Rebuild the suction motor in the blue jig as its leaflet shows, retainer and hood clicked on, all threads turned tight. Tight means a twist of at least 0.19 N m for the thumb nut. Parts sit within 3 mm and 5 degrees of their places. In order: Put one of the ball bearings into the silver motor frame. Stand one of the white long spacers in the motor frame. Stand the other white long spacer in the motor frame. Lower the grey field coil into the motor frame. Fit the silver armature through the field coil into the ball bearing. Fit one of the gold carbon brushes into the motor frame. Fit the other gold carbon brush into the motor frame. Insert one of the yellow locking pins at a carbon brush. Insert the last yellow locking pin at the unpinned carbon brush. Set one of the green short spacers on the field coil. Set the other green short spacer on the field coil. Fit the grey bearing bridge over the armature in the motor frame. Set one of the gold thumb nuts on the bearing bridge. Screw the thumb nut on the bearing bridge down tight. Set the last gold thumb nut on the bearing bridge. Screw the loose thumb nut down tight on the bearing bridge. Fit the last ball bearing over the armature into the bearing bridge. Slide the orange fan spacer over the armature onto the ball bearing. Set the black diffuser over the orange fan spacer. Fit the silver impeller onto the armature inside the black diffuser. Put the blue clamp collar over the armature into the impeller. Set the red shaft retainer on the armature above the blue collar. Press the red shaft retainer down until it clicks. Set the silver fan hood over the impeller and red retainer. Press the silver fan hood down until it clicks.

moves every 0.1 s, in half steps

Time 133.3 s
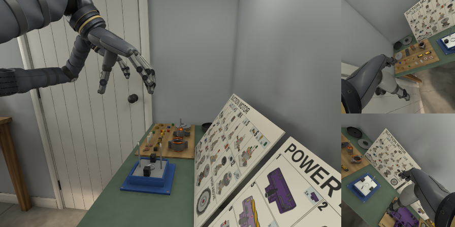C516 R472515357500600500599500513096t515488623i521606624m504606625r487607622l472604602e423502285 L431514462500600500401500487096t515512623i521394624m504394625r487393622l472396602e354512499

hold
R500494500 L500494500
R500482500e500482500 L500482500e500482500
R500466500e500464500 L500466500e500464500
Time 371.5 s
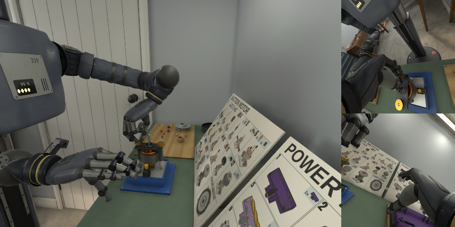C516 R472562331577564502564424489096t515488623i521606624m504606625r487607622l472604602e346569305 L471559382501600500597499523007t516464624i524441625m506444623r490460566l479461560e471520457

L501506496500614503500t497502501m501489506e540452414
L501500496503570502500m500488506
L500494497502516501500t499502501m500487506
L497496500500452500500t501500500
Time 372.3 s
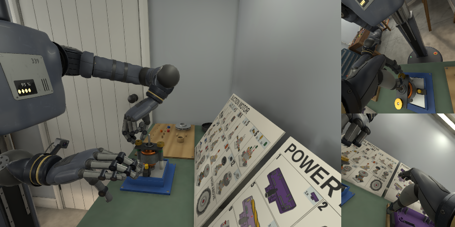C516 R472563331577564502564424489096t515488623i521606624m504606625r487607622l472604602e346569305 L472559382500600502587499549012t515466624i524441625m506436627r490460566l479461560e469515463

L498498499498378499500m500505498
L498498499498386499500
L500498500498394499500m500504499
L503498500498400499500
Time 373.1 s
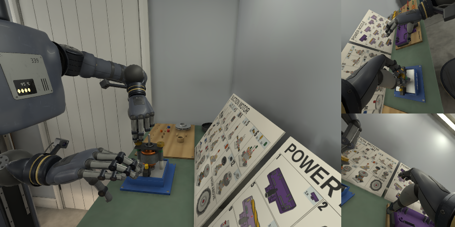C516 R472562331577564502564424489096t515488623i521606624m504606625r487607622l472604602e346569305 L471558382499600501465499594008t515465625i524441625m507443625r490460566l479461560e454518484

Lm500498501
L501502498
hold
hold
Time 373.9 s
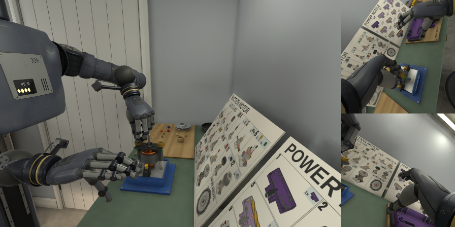C516 R472562331577564502564424489096t515488623i521606624m504606625r487607622l472604602e346568305 L471559382500600500435500576009t515465625i524441625m507441625r490460566l479461560e454521482

L499514502500502500500
L498512503502560501500e489470524
L499512504502588501500
L500512503500592503500
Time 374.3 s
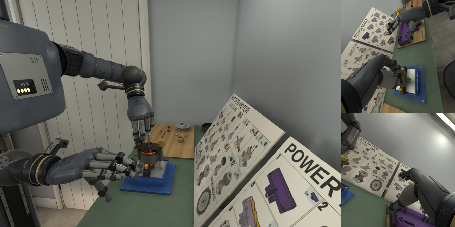C516 R472563331577564502564424489096t515488623i521606624m504606625r487607622l472604602e346569305 L471559382501600500470500595007t516464624i524441625m506442624r490460566l479461560e454517484

L500512503500592503500t499501500m500498502
L502512501500596503500
L502510501500600503500t498502500m500497503
L502510501500606503500m500496503
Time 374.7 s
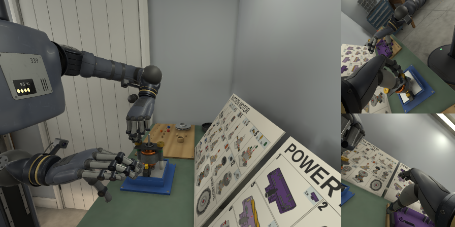C516 R471563331577564502564424489096t515488623i521606624m504606625r487607622l472604602e346569305 L471559382501600501538499592007t516465624i524441625m506444624r490460566l479461560e459515479

L502510501500614503500t497502500
L502510501502622501500m501494503
L502510501500624500500i500500501m501494504e554488405
L502510501500624503500m501493504e550480402
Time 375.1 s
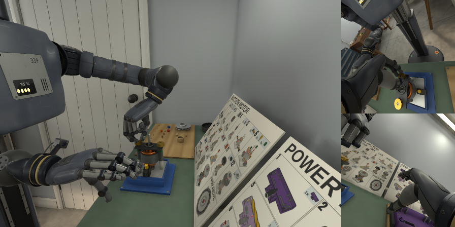C516 R472562331577564502564424489096t515488623i521606624m504606625r487607622l472604602e346569305 L472559382501600500595499530008t514466624i524441625m506444624r490460566l479461560e470516462

L502510501500624503500m501492505e542476401
L502508501502606501500e531478415
L502500501502560501500t500500501m501491505
L500496503502502501500t501499501m501490505
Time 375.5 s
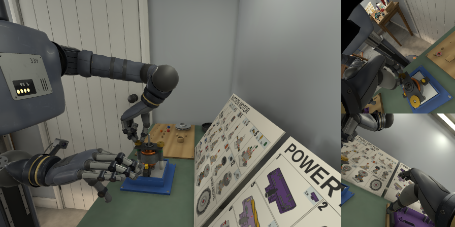C516 R472563331577564502564424489096t515488623i521606624m504606625r487607622l472604602e346569305 L472559382501600501596500473009t514466625i524441626m506443626r490460566l479461560e476511446

L499498504499440502500t501499500
L498500503497398500500m501492503e474508579
L499502502497386500500m500494502
L498502499499428502500m500495501
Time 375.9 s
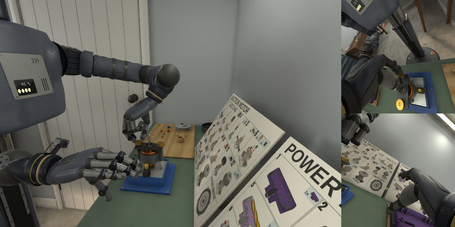C516 R472562331577564502564424489096t515488623i521606624m504606625r487607622l472604602e346569305 L472558383501600501592499538011t515465624i524441626m507437628r490460566l479461560e471512460

L501502496499474502500m499497500
hold
Lm500505498
Lm500506498
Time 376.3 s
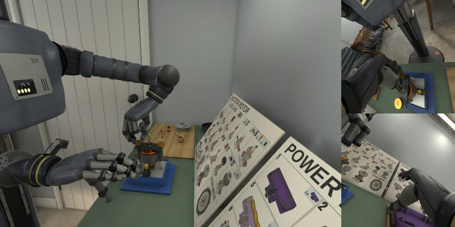C516 R472563331577564502564424489096t515488623i521606624m504606625r487607622l472604602e346569305 L472558382500600501591500542011t515465624i524441626m507437627r490460566l479461560e470513462

hold
L499500502500484500500
L499498502500444500500m500502499
L498496503500410500500
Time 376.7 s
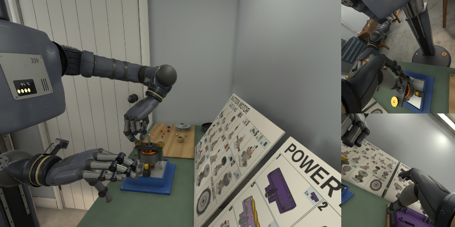C516 R472563331577564502564424489096t515488623i521606624m504606625r487607622l472604602e346569305 L472558382500600501577499564009t515465624i524441626m506441625r490460566l479461560e468513466

L496496505498396499500e449488584
L498498503498394499500
L498498499497400500500
L497500498499406502500
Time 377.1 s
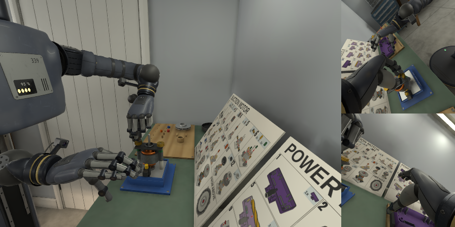C516 R472562331577564502564424489096t515488623i521606624m504606625r487607622l472604602e346569305 L471558383500600500513500599009t515465624i524441626m506441625r490460566l479461560e458511482

L497500498499410502500e472512526
L498500499500410500500e478546508
L500504500500406500500e485572490
L501512498500402500500
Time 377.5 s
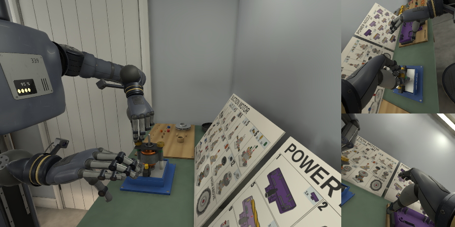C516 R472562331577564502564424489096t515488623i521606624m504606625r487607622l472604602e346569305 L471559383499600500448500586009t515465624i524441626m506441625r490460566l479461560e453518484

L501512498
L503510500501518498500i500499500
L503510502503574500500
L503510505502594501500
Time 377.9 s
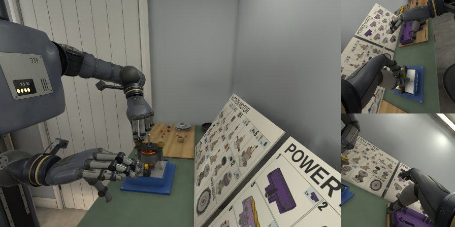C516 R472562331577564502564424489096t515488623i521606624m504606625r487607622l472604602e346568305 L471559382500600500464500593008t515465624i523443625m506442625r490460566l479461560e453520484

L502508504502596501500i501497501m500499501
L502510501502598501500i501497501m500499501
L502510501502604501500m500499501
L502508501502608501500m500498501
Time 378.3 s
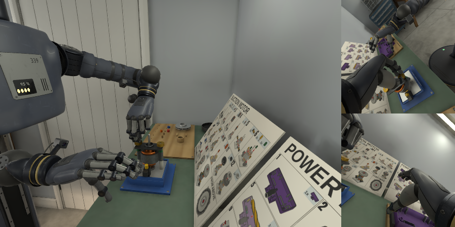C516 R472563331577564502564424489096t515488623i521606624m504606625r487607622l472604602e346568305 L471559382501600500534500594007t515465624i523443625m506442625r490460566l479461560e457517480

L502508501502616501500i501496501
L500508500502622501500m500497501
L500508500502626501500i501495501e558494401
L500508500502626501500i501495502e552484401
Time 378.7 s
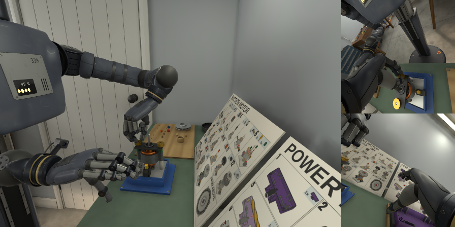C516 R472563331577564502564424489096t515488623i521606624m504606625r487607622l472604602e346569305 L471559382501600500594499534007t515465624i523443624m506443625r490460566l479461560e468518463

L500508500502626501500m500496502e548460403
L498506499502614501500i501494502e538452416
L500498500502570501500m500496502
L500494503500514503500i502493502m500496502
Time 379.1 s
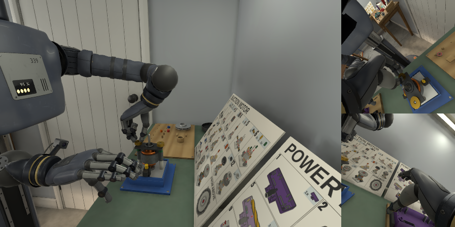C516 R472563331577564502564424489096t515488623i521606624m504606625r487607622l472604602e346569305 L471559382501600500596499472011t515465624i524438626m506441626r490460566l479461560e476510447

L500492503499450502500i500500501
L500496503500404500500i499503499m501500500e477498574
L499498504502382501500i499504499m500502499
L499498502499378502500
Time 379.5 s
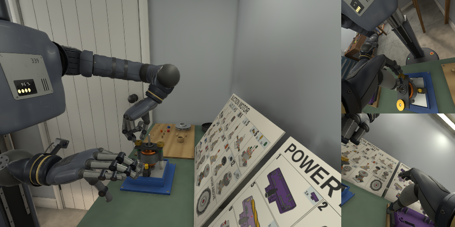C516 R472563331577564502564424489096t515488623i521606624m504606625r487607622l472604602e346569305 L471558383500600501592499540010t515465624i524440626m506440626r490460566l479461560e472511460

L498498499497378500500m500502499e446498600
L498498499500380500500
L497498500500388500500
L497500500497398500500
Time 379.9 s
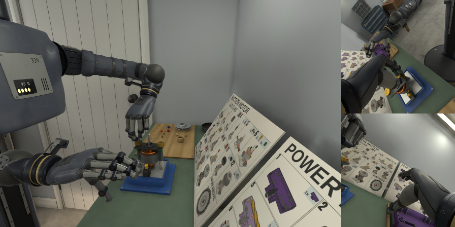C516 R472562331577564502564424489096t515488623i521606624m504606625r487607622l472604602e346568305 L471558383500600501531499595009t515465624i524441626m507441625r490460566l479461560e461509478

L498500499497404500500
L498500499499410502500
L498500499500412500500e479536514
L500506497500406500500e482586494
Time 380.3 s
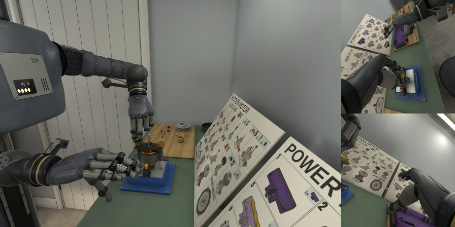C516 R472563331577564502564424489096t515488623i521606624m504606625r487607622l472604602e346568305 L471558383500600500466500594009t515465624i524441626m507441625r490460566l479461560e455511485

L501512498500398500500e487618464
L503512500e491584470
L502510501501518498500
L502508504503578500500
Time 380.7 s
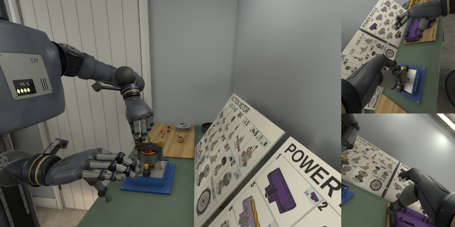C516 R472563331577564502564424489096t515488623i521606624m504606625r487607622l472604602e346569305 L471559382501600500450500586008t515465624i524441626m506444624r490460566l479461560e452526482

L502506504502598501500m500498502
L503506502500600503500m500496502
L502506501500602503500m500495503
L501506498500604500500i500502499m500494503
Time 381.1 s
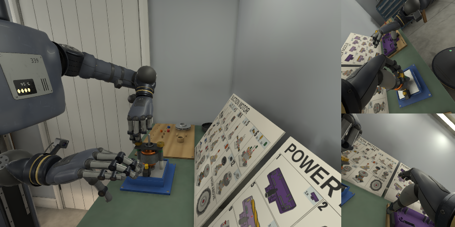C516 R472563331577564502564424489096t515488623i521606624m504606625r487607622l472604602e346569305 L471559383500600500519499598007t515465624i524440626m506445623r490460566l479461560e455521482

L501506498499610502500m500493503
L501504498500618503500m501492504
L501504498500624503500m501491504
L500504497502626501500t501499500m501490505e558488401
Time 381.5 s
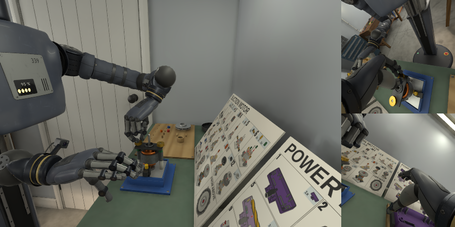C516 R472563331577564502564424489096t515488623i521606624m504606625r487607622l472604602e346569305 L472559383501600500586500551007t515466624i524441625m506445623r490460566l479461560e465522466

L500504497502626501500e554472403
L497504498500624503500m501489505e550448407
L497502498500606503500m501488506
L498494499502562501500m501487506
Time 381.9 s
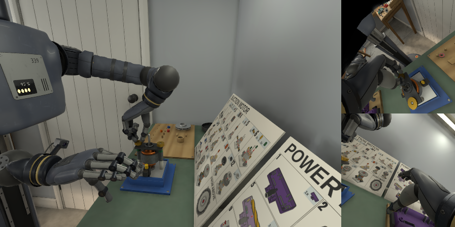C516 R472563331577564502564424489096t515488623i521606624m504606625r487607622l472604602e346569305 L472559382501600500597499474007t515465625i524442625m506443625r490460566l479461560e475514448

L497490500502504501500i500499501m501487505e504490495
L496494502500440503500e488498544
L499498502499396502500m500501499
L500498503499380502500t499500500m499508497
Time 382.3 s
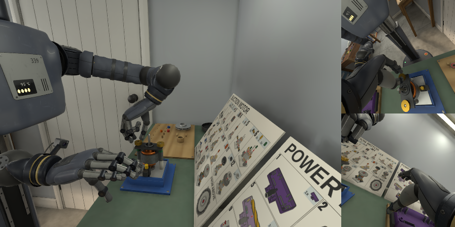C516 R472563331577564502564424489096t515488623i521606624m504606625r487607622l472604602e346569305 L471558382501600500597499523012t516465624i524441626m507434628r490460566l479461560e473514455

L500498503499378502500m499508497e452502602
L499498502499378502500m500505498
L498498499500380500500
L498498499498388499500
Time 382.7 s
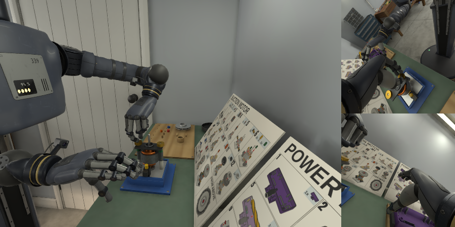C516 R472563331577564502564424489096t515488623i521606624m504606625r487607622l472604602e346569305 L471558383500600501545499589009t515465625i524441626m507440626r490460566l479461560e462514475

L498498499497396500500
L498500499497402500500
L498500499499406502500e473512525
L497502498500408500500e479554501
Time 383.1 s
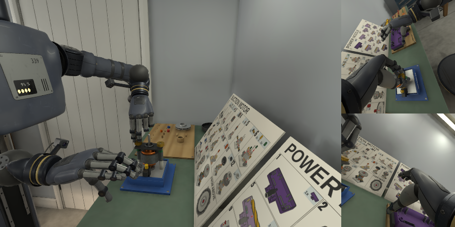C516 R472563331577564502564424489096t515488623i521606624m504606625r487607622l472604602e346569305 L471558383500600500476499597009t515465625i524441626m507440626r490460566l479461560e454514485

L500508497500400500500e483596476
L503512500498404499500e491592463
L503510500500474500500
L502510501503556500500e497466520
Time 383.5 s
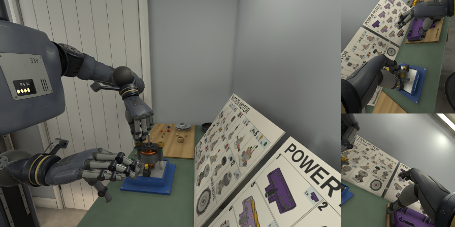C516 R472562331577564502564424489096t515488623i521606624m504606625r487607622l472604602e346569305 L471559382500600500443500582008t515465625i524441626m506443624r490460566l479461560e452528481

L500508503502594501500m500499501e508424529
L502506504500596503500m500497502e519426515
L503506502500594503500i500501499
L503506500500596500500t500501500m500495503
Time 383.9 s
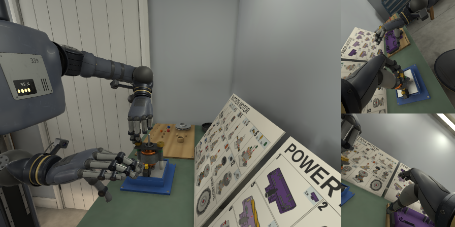C516 R472563331577564502564424489096t515488623i521606624m504606625r487607622l472604602e346569305 L471559383500600500508500600007t515465625i524440626m506445623r490460566l479461560e455515483

L503506500500600500500
L503504500500608503500m500493504
L503504500500618503500m500492505
L501504498499624502500i499501500m501491505
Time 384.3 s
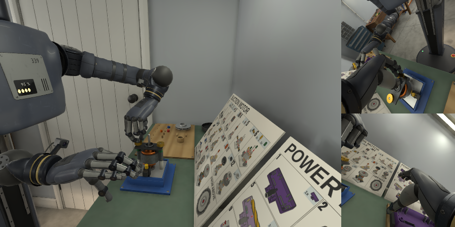C516 R472563331577564502564424489096t515488623i521606624m504606625r487607622l472604602e346569305 L471559383501600500577499564007t515466624i524441625m506445624r490460566l479461560e464517471

L500504497499626502500m501490505e554496400
L498506496502626501500m501489505
L498504496502626501500t500499500m501488505e548452398
L498500496502594501500m501486505e537432424
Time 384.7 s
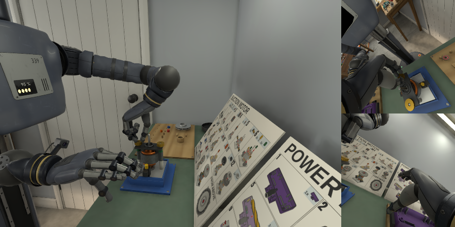C516 R472563331577564502564424489096t515488623i521606624m504606625r487607622l472604602e346569305 L472559382501600499598499481007t515466625i523442625m506445624r490460566l479461560e474513451

L498492499502544501500e519448464
L497492500500482503500m501487505e501468511
L498496503500424503500i501499500m501493502e485486557
L502498504500390500500m500506498
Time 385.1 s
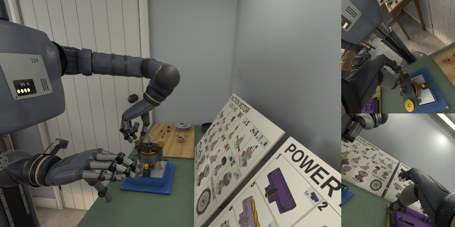C516 R472563331577564502564424489096t515488623i521606624m504606625r487607622l472604602e346569305 L471558382501600500600499507013t515465624i524442625m507432629r490460566l479461560e475505452

L500498503499380502500m499509497
L500496500499408502500m499508497
L498496499499456502500
hold
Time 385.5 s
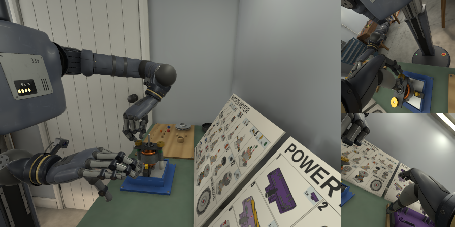C516 R472562331577564502564424489096t515488623i521606624m504606625r487607622l472604602e346569305 L471558383500600500583500556009t515465624i524441625m506441625r490460566l479461560e469506467

hold
hold
hold
L499500502500450500500
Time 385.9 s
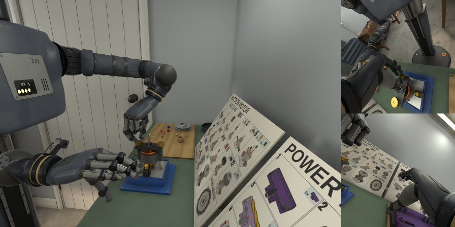C516 R472563331577564502564424489096t515488623i521606624m504606625r487607622l472604602e346569305 L471558382500600500581500559009t515465624i524441625m506441625r490460566l479461560e469506467

L500500500500402500500e456486572
L499498502498392499500
L499498502498402499500
L497500500500408500500
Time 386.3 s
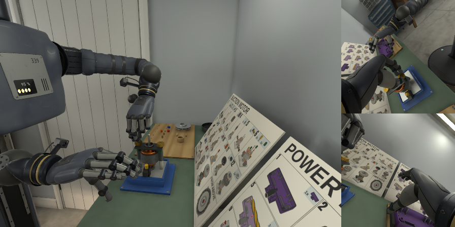C516 R472562331577564502564424489096t515488623i521606624m504606625r487607622l472604602e346569305 L471558383500600501518499598009t515465624i524441625m506441625r490460566l479461560e460503481

L500498497500414500500
L498498496497418500500e478520521
L498498499497430500500e484546508
L502500501498460499500
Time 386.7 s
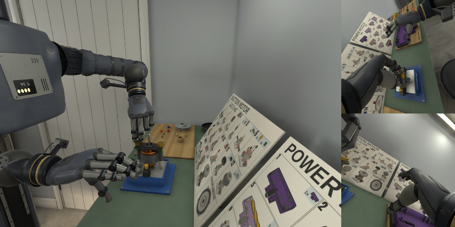C516 R472563331577564502564424489096t515488623i521606624m504606625r487607622l472604602e346569305 L471558382500600499466500594009t515465624i524441625m506441625r490460566l479461560e455507485

hold
L501500498500498500500
hold
hold
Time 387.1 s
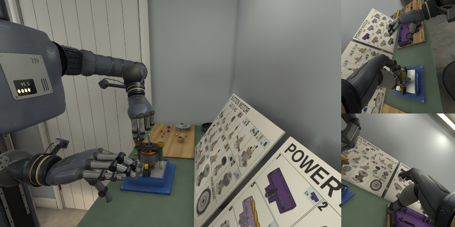C516 R472563331577564502564424489096t515488623i521606624m504606625r487607622l472604602e346569305 L471558382500600499463501593009t515465624i524441625m506441625r490460566l479461560e455508485

L497510500502460501500e500550484
L498520499504420501500e503600464
L502516497500450500500e496578476
L502512501502524501500
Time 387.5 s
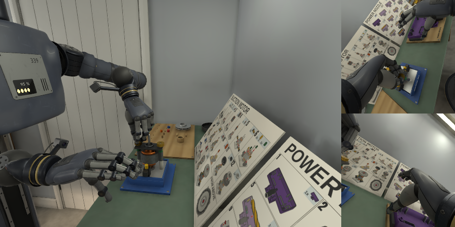C516 R472563331577564502564424489096t515488623i521606624m504606625r487607622l472604602e346569305 L471559382500600500438500578008t515466625i524441625m506443623r490460566l479461560e455521481

L500510503502578501500m500498502
L500510503500594503500m501497503
L503510502500592503500m501496503
L502510501499594502500
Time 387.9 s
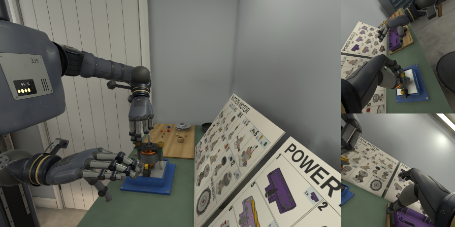C516 R472563331577564502564424489096t515488623i521606624m504606625r487607622l472604602e346569305 L471560382500600501498499600007t516465624i524441625m506445623r490460566l479461560e455516483

L502510501499598502500t498501500i499501500m501494504
L502510501500604503500m501493504
L503510500500612503500m501492505
L501510498500620503500t497501500m500491505
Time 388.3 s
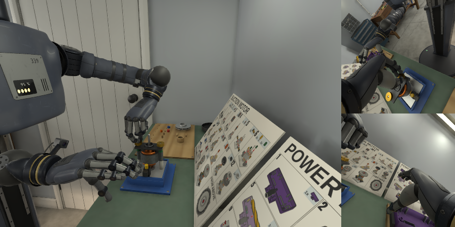C516 R472562331577564502564424489096t515488623i521606624m504606625r487607622l472604602e346569305 L471559382500600501569499573006t516465624i523441625m506445623r490460566l479461560e463517473

L501510498500624503500m500490505e556496404
L501510498500624503500m500489505e552484398
L501510498502624501500t498501500m501488505e544476402
L500508497502616501500m501487505e535476408
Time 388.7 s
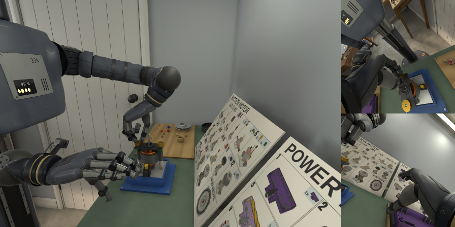C516 R472562331577564502564424489096t515488623i521606624m504606625r487607622l472604602e346569305 L472559382501600500600499492007t514465624i523441625m506445624r490460566l479461560e473514453

L500502497502574501500i501500500m501486506e520484442
L500496497500520503500m501486506
L499496502500456500500t501500500m501488505
L498500503500406500500e477506571
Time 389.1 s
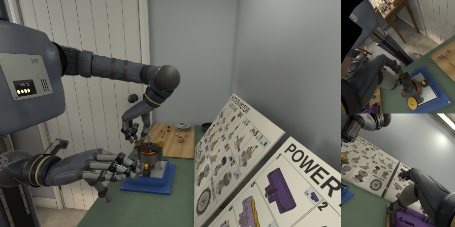C516 R472563331577564502564424489096t515488623i521606624m504606625r487607622l472604602e346569305 L471559382500600501600500494014t514466624i524441625m507432629r490460566l479461560e475512449

L498500503500382500500m500504498
L500498503500378500500m499509496
L499500502500378500500m499509496e449500600
L500500500498378499500
